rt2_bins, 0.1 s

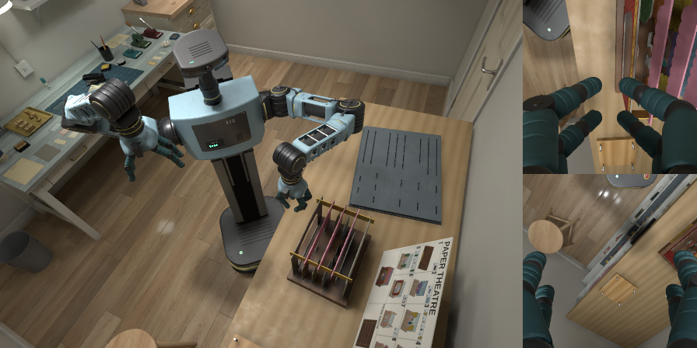R 367 -186 570, 0 0 -100, 0 100 0, 112, tips 19 -66 131, 19 66 131, -19 66 131, -19 -66 131. L 450 161 325, 1 1 -100, 69 72 2, 14, tips 19 16 131, 19 -15 131, -19 -16 131, -19 15 131. Base. Camera 949 36 1162, -61 5 -79, 25 96 -13

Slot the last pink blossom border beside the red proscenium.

1 128 128 128 128 128 128 0 128 128 128 128 128 128 128 128 128 128 128 128 128 128 128 128 128 128 222 128 128 128 128 128 128 128 128 128 128 128 128 128 128 128
